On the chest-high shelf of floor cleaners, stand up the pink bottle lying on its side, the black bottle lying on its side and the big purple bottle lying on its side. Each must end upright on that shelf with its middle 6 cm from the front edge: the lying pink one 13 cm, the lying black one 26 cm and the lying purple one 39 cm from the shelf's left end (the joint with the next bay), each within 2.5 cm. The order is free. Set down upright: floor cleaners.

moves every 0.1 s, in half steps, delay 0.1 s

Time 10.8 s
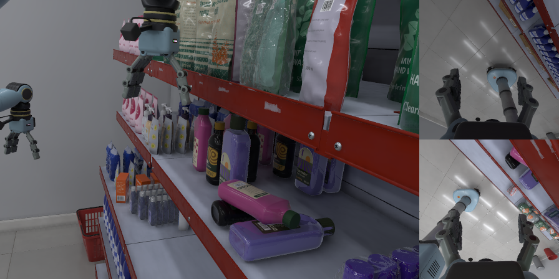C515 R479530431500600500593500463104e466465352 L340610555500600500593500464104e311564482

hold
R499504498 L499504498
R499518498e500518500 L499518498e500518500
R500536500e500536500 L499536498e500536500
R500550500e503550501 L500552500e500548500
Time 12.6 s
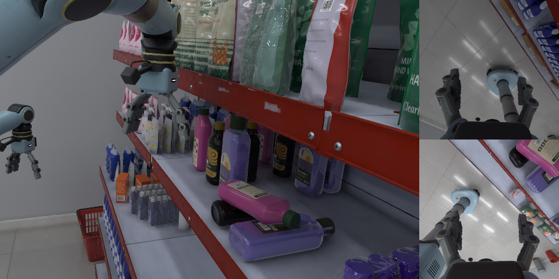C515 R479549431500600500593500463104e466483352 L340628556500600500593500464104e311583482

R507514492499506498500
R514524488498512496500
R522534486499518494500
R526544484498524492500
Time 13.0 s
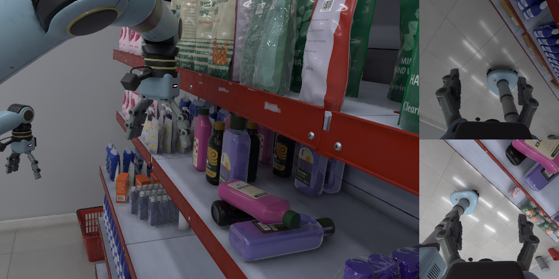C515 R481553429502600500591498458104e468487351 L340628555500600500593500464104e311583482

R528554485500528491500
R528562489501532488500
R529568496504538486500
R526570502508542485500
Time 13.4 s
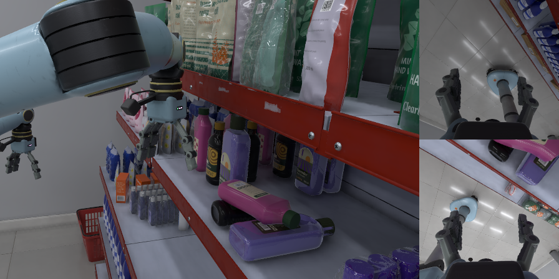C515 R487564427508600499580493440104e475503348 L340628555500600500593500464104e311583482

R522570511512546485500
R517568518516548483500e517632511
R509562525518550483500e506632520
R503556530519550485500e499634523
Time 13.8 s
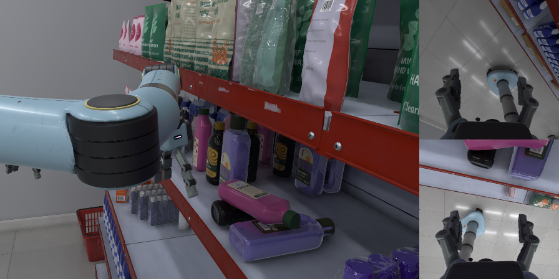C515 R492578429519598504555492417104e480529348 L340628555500600500593500464104e311583482

R498546535522550486500
R494540535523550488500
R490534532522546491500
R488526529521540493500
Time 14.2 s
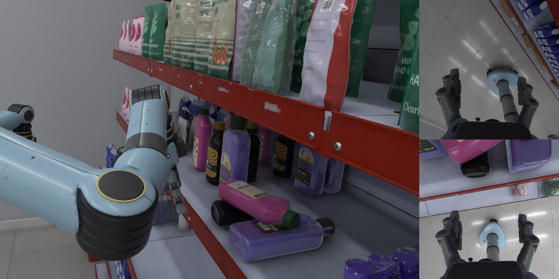C515 R491587436529595510523503403104e479555354 L340628555500600500593500464104e311583482

R490518524518532495500
R491510516514526497500
R492506511509516500500
R496504505504508500500
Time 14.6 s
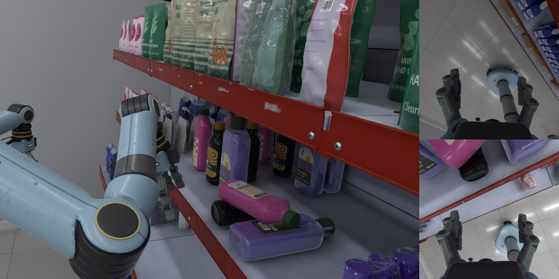C515 R489591441534593514501514401104e475568359 L340628555500600500593500464104e311583482

hold
hold
R500498500
hold
R501500502
